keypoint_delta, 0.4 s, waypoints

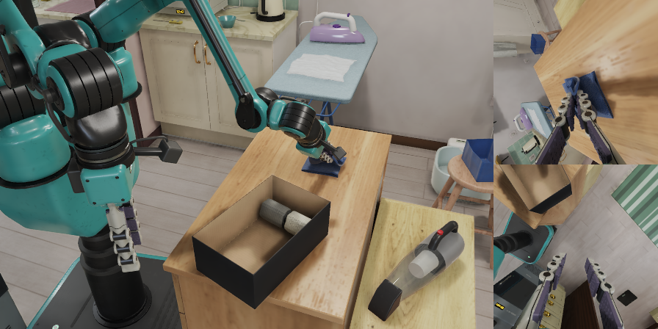R -185 458 458, 0 100 1, 13 1 -99, 40. L 193 667 986, 39 74 55, -44 67 -60, 5. Camera 715, -2 57 82, 100 4 0

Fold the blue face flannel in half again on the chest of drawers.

R500500500 L498509493501498504496504499
